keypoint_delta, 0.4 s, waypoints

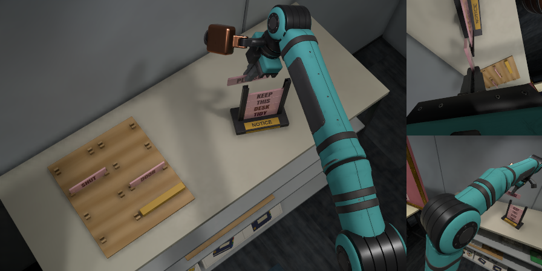R 148 1172 799, -33 94 -2, 24 7 -97, 4. Camera 2244, 2 89 46, 100 -2 0

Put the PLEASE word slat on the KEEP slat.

R557514524503502485499499493
